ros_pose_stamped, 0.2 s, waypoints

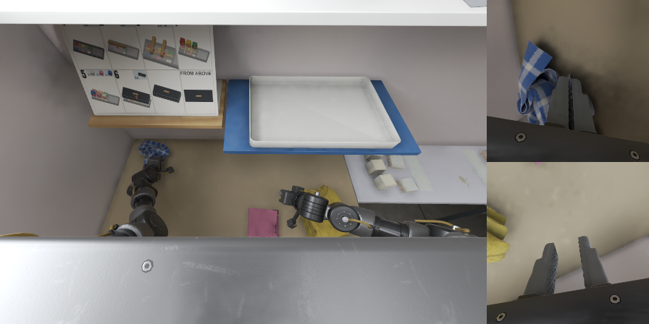R 387 -173 891, 52 19 -83, 6 96 26, 26. L 594 429 784, 74 11 -67, -68 17 -72, 2. Base. Head 0 60. Camera 117 0 1620, 50 0 -87, 0 -100 0
right_pose: {position: {x: 0.3869, y: -0.1734, z: 0.8906}, orientation: {x: 0.066, y: 0.956, z: 0.117, w: 0.263}}
right_gripper: {position: 0.0256}
left_pose: {position: {x: 0.5942, y: 0.4292, z: 0.7839}, orientation: {x: -0.606, y: 0.683, z: -0.222, w: 0.341}}
left_gripper: {position: 0.0020}
base: {forward: 0.0000, left: 0.0000, turn_left: 0.000}
head: {pan: 0.001, tilt: 1.048}

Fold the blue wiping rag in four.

left_pose: {position: {x: 0.5897, y: 0.4268, z: 0.7937}, orientation: {x: -0.594, y: 0.693, z: -0.221, w: 0.344}}
left_gripper: {position: 0.0049}
base: {forward: 0.0001, left: 0.0000, turn_left: 0.000}
